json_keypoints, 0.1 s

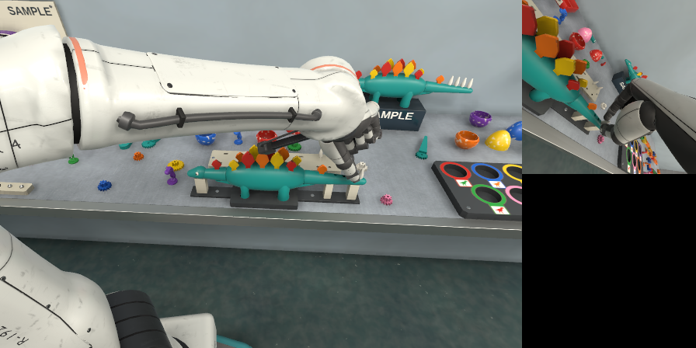R 344 -423 88, -3 -45 -89, 97 -23 8, 1, tips 21 50 176, 23 81 178, 9 65 89, -14 61 80, -31 59 72. Base. Camera -119 -170 491, 75 -10 -65, -12 -99 1
{"arm": {"points": [348.4, -368.6, 195.4, 334.1, -420.1, 87.4, 354.8, -425.0, 89.2], "thumb": [20.5, 50.0, 176.4], "index": [23.1, 80.5, 178.0], "middle": [9.1, 64.6, 89.1], "ring": [-14.3, 60.9, 79.6], "little": [-31.0, 59.0, 72.3]}, "base": [0.0, 0.0, 0.000]}

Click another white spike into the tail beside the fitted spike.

{"arm": {"points": [349.1, -368.1, 204.1, 333.2, -419.2, 95.9, 357.1, -424.9, 98.0], "thumb": [20.6, 48.5, 176.4], "index": [22.1, 83.8, 178.0], "middle": [9.1, 62.6, 93.1], "ring": [-14.3, 59.9, 81.6], "little": [-30.1, 57.0, 75.3]}}
